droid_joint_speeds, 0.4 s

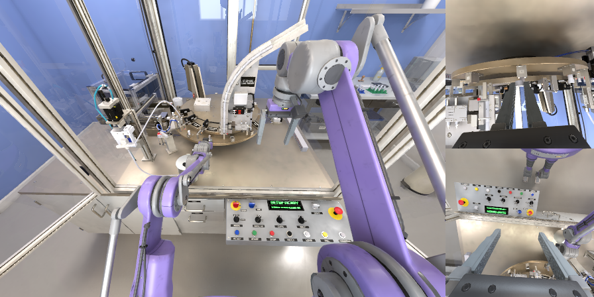R joints -3 9 55 0 85 3, 433 -157 491, 0 0 -100, 0 100 0, 80. L joints -5 46 120 -3 22 3, 814 107 171, 89 -6 -45, 7 100 0, 16. Torso joints 328. Camera 39 1 815, 74 2 -68, 2 -100 0

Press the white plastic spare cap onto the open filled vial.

[0.00, 0.00, 0.00, 0.00, 0.00, 0.00, 0.00, 0.05, 0.17, -0.26, 0.35, -0.14, -0.38, 0.85, 0.000]
